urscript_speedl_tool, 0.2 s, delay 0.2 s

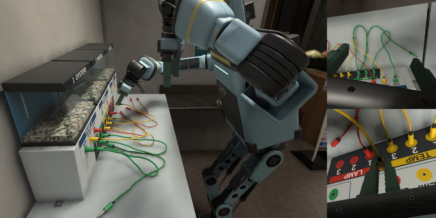R -224 412 953, -48 88 3, -4 1 -100, 12. L 32 172 603, 1 100 0, -27 0 -96, 110. Base. Camera 545, 1 42 91, 100 -3 0

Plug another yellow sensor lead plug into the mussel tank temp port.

speedl(in_tool([-0.011, 0.108, 0.018, -0.03, 0.03, -0.12]), a=5) # right
rq_move(254) # right
speedl(in_tool([0.000, 0.000, 0.000, 0.00, 0.00, 0.00]), a=5) # left
rq_move(1) # left
set_base([0.000, 0.000, 0.00])
